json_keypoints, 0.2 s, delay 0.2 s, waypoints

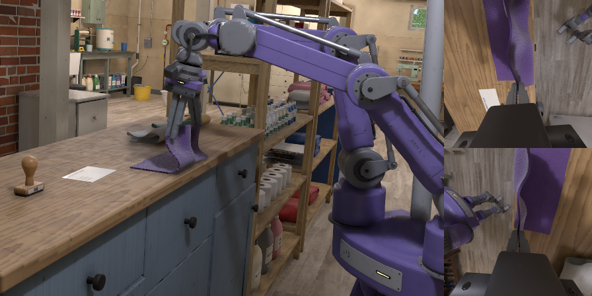R 408 -355 1131, -15 15 -98, 69 -69 -22, 3. L 537 -218 1128, 15 -10 -98, -69 70 -18, 3. Camera 1070 1073 1381, -45 -87 -20, -89 45 8
{"right": {"points": [426.6, -373.9, 1248.4, 400.1, -347.4, 1133.8, 416.1, -363.3, 1128.8]}, "left": {"points": [518.6, -206.2, 1245.7, 528.9, -210.4, 1125.6, 544.7, -226.3, 1129.7]}}

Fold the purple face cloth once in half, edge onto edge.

{"right": {"points": [481.1, -429.0, 1189.9, 450.4, -397.3, 1077.9, 463.7, -411.1, 1072.1]}, "left": {"points": [555.2, -224.2, 1189.0, 578.5, -249.4, 1073.6, 591.6, -263.0, 1081.0]}}
